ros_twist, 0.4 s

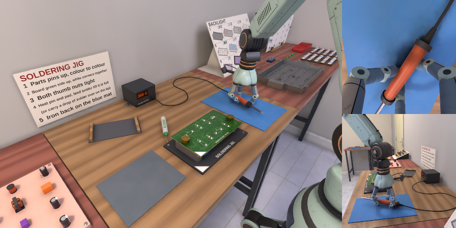R 348 -251 840, 3 -2 -100, -47 -88 0, 38, tips 0 -11 140, 28 23 147, -29 20 147. Base. Camera 81 491 1269, 55 -62 -56, -76 -65 -2

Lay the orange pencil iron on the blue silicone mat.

twist: {linear: {x: 0.001, y: 0.000, z: 0.010}, angular: {x: 0.00, y: 0.00, z: 0.00}}
gripper: {position: 0.086}
thumb: {thumb_x: 0.000, thumb_y: -0.087, thumb_z: 0.015}
index: {index_x: 0.041, index_y: 0.012, index_z: -0.002}
middle: {middle_x: -0.054, middle_y: 0.024, middle_z: -0.003}
cmd_vel: {linear: {x: 0.000, y: 0.000}, angular: {z: 0.000}}
